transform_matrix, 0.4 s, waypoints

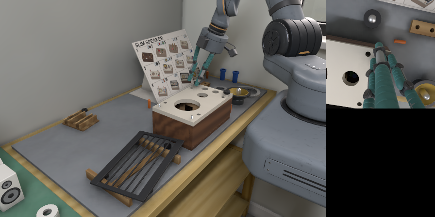R 519 -260 142, 29 13 -95, 78 -60 16, 28. Base. Camera 20 584 524, 55 -70 -47, -79 -62 0
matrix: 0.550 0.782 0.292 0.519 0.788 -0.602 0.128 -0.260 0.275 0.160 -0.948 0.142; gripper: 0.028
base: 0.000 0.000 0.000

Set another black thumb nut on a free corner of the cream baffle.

gripper: 0.045
